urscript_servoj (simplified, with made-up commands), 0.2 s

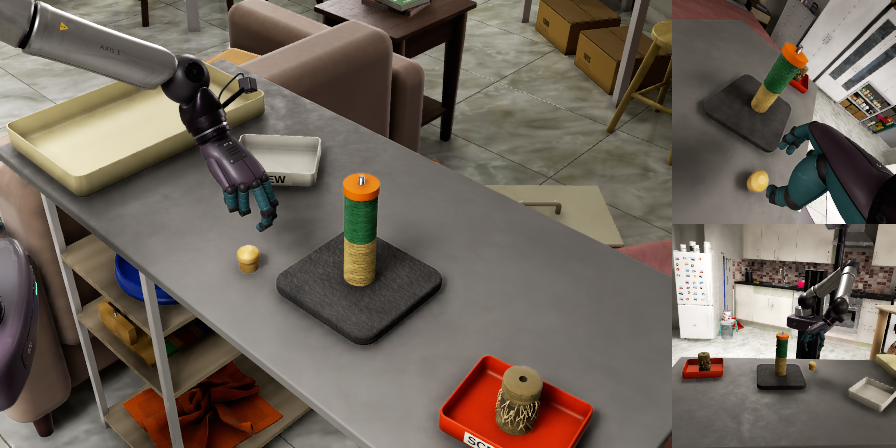R joints -81 50 -58 98 4 51 90, 484 213 118, 2 0 -100, 53 -85 0, 54, tips 15 12 124, 24 81 126, 6 81 126, -10 40 66, -22 39 60. Torso joints 657. Base. Camera 371 -842 889, 19 78 -60, 97 -24 0
servoj([-1.4051, 0.8757, -1.0091, 1.7036, 0.0761, 0.8908, 1.5769])
rq_move(112)
set_thumb([0.015, 0.012, 0.124])
set_index([0.024, 0.081, 0.126])
set_middle([0.006, 0.081, 0.126])
set_ring([-0.010, 0.040, 0.066])
set_little([-0.022, 0.039, 0.060])
set_torso([0.657])
set_base([0.000, 0.000, 0.0000])

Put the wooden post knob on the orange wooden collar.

servoj([-1.3860, 0.9502, -0.9467, 1.7256, 0.1104, 0.8115, 1.5937])
set_middle([0.006, 0.081, 0.125])
set_ring([-0.010, 0.040, 0.065])
set_little([-0.021, 0.039, 0.060])
